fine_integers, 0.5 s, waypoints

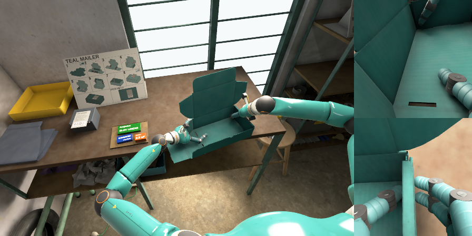R 673 -109 855, 59 16 -79, 24 -97 -1, 11, tips 0 -19 145, 12 9 147, -12 9 147. L 623 94 844, 42 -86 -28, -90 -36 -25, 66, tips 0 41 145, 12 -42 146, -12 -42 147. Base. Camera 31 228 1562, 69 -3 -72, -11 -99 -7
67335,-10936,85464,-28743,-3530,-9714,1103,0,-1890,14526,1151,927,14719,-1152,920,14736,62270,9421,84365,16782,-13872,14956,6605,0,4141,14528,1151,-4197,14646,-1151,-4151,14716,0,0,0

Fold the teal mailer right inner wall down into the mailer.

67623,-10731,86317,-28240,-3561,-10783,0,0,792,13242,1152,-1183,13565,-1152,-1242,13555,62018,9523,82348,16881,-14393,14766,8277,0,5831,14504,1152,-4172,14635,-1152,-4108,14744,9,-4,3
